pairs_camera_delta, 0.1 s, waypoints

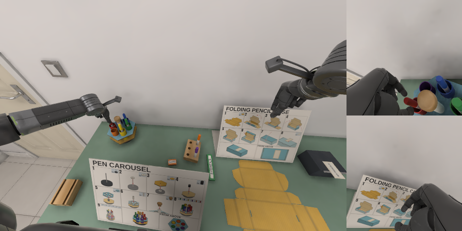R 335 -17 416, 0 69 72, 50 -62 60, 11, tips 15 28 124, 15 66 125, 6 43 74, -10 40 66, -21 39 60. L -366 22 711, 1 69 72, 51 62 -60, 12, tips 15 -28 124, 15 -66 126, 6 -44 71, -10 -41 63, -22 -40 56. Base. Head 5 46. Camera 690, 0 -69 -72

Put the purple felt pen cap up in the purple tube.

R: position x=+0 y=+0 z=+0 grip=-1 thumb thumb_x=+0 thumb_y=+0 thumb_z=+0 index index_x=+0 index_y=+0 index_z=+0 middle middle_x=+0 middle_y=+0 middle_z=+0 ring ring_x=+0 ring_y=+0 ring_z=+0 little little_x=+1 little_y=+0 little_z=-1 | L: position x=+49 y=-20 z=-37 rotation rx=-1.9 ry=+7.5 rz=+7.0 grip=+1 thumb thumb_x=+0 thumb_y=+0 thumb_z=+0 index index_x=+0 index_y=+0 index_z=+0 middle middle_x=+0 middle_y=+0 middle_z=+3 ring ring_x=+0 ring_y=+0 ring_z=+2 little little_x=+0 little_y=+0 little_z=+2 | base forward=+0 left=+0 turn_left=+0.0 | head pan=+0.0 tilt=-0.7
